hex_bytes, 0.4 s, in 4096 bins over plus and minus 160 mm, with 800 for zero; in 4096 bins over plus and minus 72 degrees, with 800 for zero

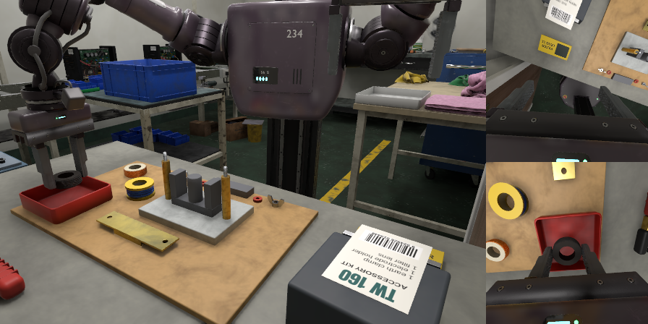R -313 226 519, 0 100 0, -54 0 -84, 48. L 178 37 430, 0 100 0, -94 0 34, 110. Base. Camera 288, 0 36 93, 100 1 0

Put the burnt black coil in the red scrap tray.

808813877800800800A7B800800800800800800000800800800
